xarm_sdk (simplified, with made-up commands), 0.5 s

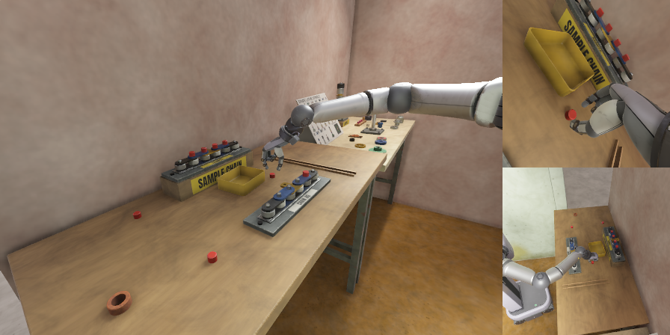R 631 -228 39, 0 -1 -100, 100 0 0, 18, tips 12 18 104, 13 60 105, 5 36 63, -8 34 55. Base. Camera 376 466 340, 41 -83 -38, -91 -42 -6
arm.set_servo_cartesian([631.1, -227.8, 39.3, 179.8, 0.4, 90.1])
arm.set_gripper_position(190)
arm.move_thumb(12.5, 17.5, 104.4)
arm.move_index(13.1, 60.0, 105.3)
arm.move_middle(5.0, 36.2, 62.6)
arm.move_ring(-8.0, 33.5, 55.2)
base.move(0.0, 0.0, 0.0)

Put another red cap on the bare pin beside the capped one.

arm.set_servo_cartesian([631.6, -226.4, 18.3, 179.9, 0.4, 90.1])
arm.set_gripper_position(189)
arm.move_thumb(12.3, 17.7, 104.3)
arm.move_index(13.1, 60.1, 105.3)
arm.move_middle(4.9, 36.3, 62.1)
arm.move_ring(-8.0, 33.6, 54.7)
